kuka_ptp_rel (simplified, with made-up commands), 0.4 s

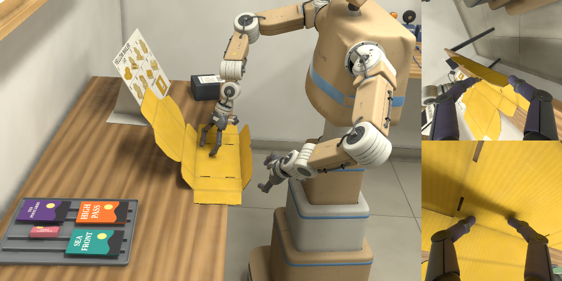R joints 81 6 -118 79 -44 -22 48, 459 -70 19, 35 15 -92, -39 92 0, 59, tips 0 -38 146, 0 38 146. L joints 48 70 -96 117 -11 3 15, 290 193 72, 25 -75 -61, 29 66 -69, 60, tips 0 38 146, 0 -38 146. Torso joints 556. Base. Camera 597 1700 1048, -7 -87 -49, -100 7 3

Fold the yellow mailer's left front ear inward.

R: PTP_REL {A1 -0.12, A2 0.00, A3 -0.08, A4 -0.19, A5 0.17, A6 0.06, A7 -0.16}
R: GRIP(65.5)
L: PTP_REL {A1 1.24, A2 -7.69, A3 -1.73, A4 -4.21, A5 0.92, A6 -2.71, A7 1.36}
L: GRIP(59.9)
SET_torso({t1 1.0})
